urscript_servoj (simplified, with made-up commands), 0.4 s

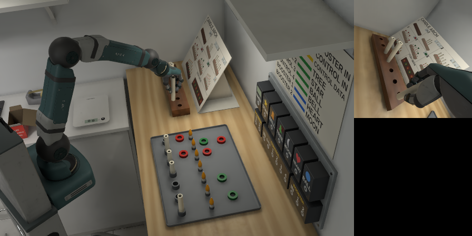R joints 1 17 107 20 0, 624 0 137, -1 0 -100, 100 -2 -1, 13, tips 15 31 124, 24 59 125, 6 59 126. Torso joints 568. Base. Camera -260 -1078 1131, 49 59 -64, 73 -68 -7
servoj([0.0257, 0.3031, 1.8608, 0.3407, -0.0055])
rq_move(220)
set_thumb([0.015, 0.031, 0.124])
set_index([0.024, 0.059, 0.125])
set_middle([0.006, 0.059, 0.126])
set_torso([0.568])
set_base([0.000, 0.000, 0.0000])

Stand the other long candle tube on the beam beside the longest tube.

servoj([-0.0766, 0.4926, 1.5950, 0.4095, 0.0020])
rq_move(226)
set_thumb([0.015, 0.032, 0.125])
set_index([0.024, 0.057, 0.126])
set_middle([0.006, 0.058, 0.125])
set_base([0.000, 0.000, -0.0004])
